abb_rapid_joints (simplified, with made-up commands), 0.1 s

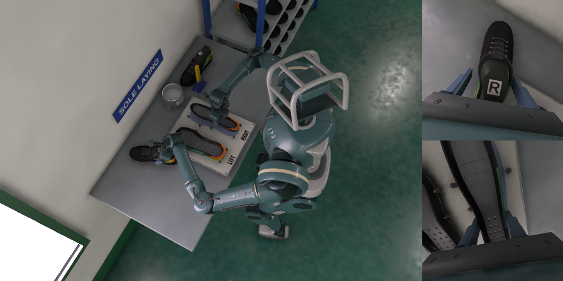R joints 52 39 -67 116 -117 100 86, 379 -142 54, 0 -1 -100, -31 -95 1, 52. L joints 63 21 -72 80 -141 76 59, 608 93 62, 49 2 -87, 5 -100 0, 84. Torso joints 415. Base. Camera 110 713 1715, 15 -40 -90, -97 -24 -6
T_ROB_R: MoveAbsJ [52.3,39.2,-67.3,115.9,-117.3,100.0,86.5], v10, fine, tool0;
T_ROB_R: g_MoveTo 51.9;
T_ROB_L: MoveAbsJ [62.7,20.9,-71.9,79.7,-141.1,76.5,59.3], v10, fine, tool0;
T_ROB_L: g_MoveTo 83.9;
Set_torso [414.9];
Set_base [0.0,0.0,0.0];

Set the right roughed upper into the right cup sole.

T_ROB_R: MoveAbsJ [50.7,39.1,-68.5,114.6,-119.5,97.7,85.6], v150, fine, tool0;
T_ROB_R: g_MoveTo 43.8;
T_ROB_L: MoveAbsJ [62.6,20.8,-72.0,79.4,-141.2,76.2,59.3], v20, fine, tool0;
T_ROB_L: g_MoveTo 43.9;
Set_base [0.1,0.0,0.0];
